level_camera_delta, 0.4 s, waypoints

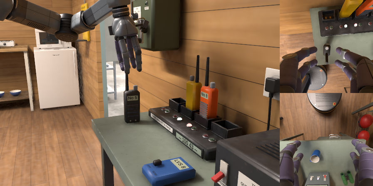R -586 82 454, 0 100 0, 93 0 37, 151, tips 22 -87 176, 22 87 176, -22 87 176, -22 -87 176. L -36 149 958, 16 99 4, 25 0 -97, 56, tips 22 38 176, 22 -37 176, -22 -38 176, -22 37 175. Camera 364, 0 25 97, 100 1 0

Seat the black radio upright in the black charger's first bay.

R500500500 L503585501500502500499t500499499i500500500m500500499r500500500
